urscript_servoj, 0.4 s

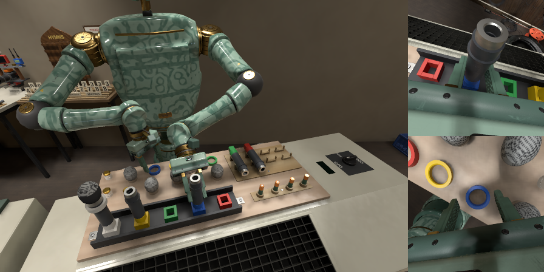R joints 64 33 -91 121 80 -95 73, 351 -72 35, 15 14 -98, 70 -71 0, 63. L joints 76 17 -108 93 36 -91 134, 570 59 74, 85 6 -53, 7 -100 -1, 32. Torso joints 410. Base. Camera 902 18 523, -80 17 -58, 23 97 -4
servoj([1.1091, 0.5808, -1.5804, 2.1035, 1.3886, -1.6643, 1.2690]) # right
rq_move(109) # right
servoj([1.3204, 0.2942, -1.8875, 1.6246, 0.6273, -1.5924, 2.3340]) # left
rq_move(181) # left
set_torso([0.410])
set_base([0.000, 0.000, 0.0000])

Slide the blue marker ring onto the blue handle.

servoj([1.0605, 0.5761, -1.5905, 2.0532, 1.3207, -1.6147, 1.2219]) # right
servoj([1.3185, 0.2958, -1.8875, 1.6271, 0.6258, -1.5940, 2.3356]) # left
rq_move(141) # left
set_base([0.000, 0.000, 0.0002])
